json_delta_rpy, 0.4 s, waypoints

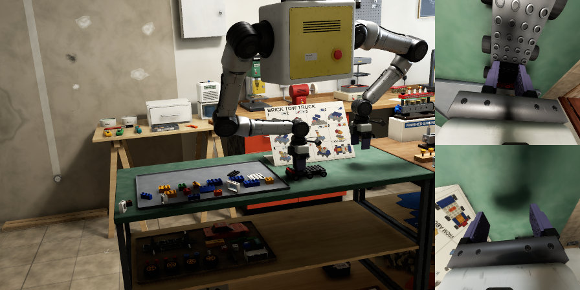R 140 -400 922, 0 0 -100, -98 19 0, 77. L 159 -76 870, 0 0 -100, -98 19 0, 31. Camera -1247 892 1436, 89 -37 -26, -40 -92 -6

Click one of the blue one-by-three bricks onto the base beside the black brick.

{"right": {"position": {"x": -0.1, "y": 0.1, "z": -0.2}}, "left": {"position": {"x": -0.1, "y": 0.1, "z": 2.0}, "grip": 0.48}}
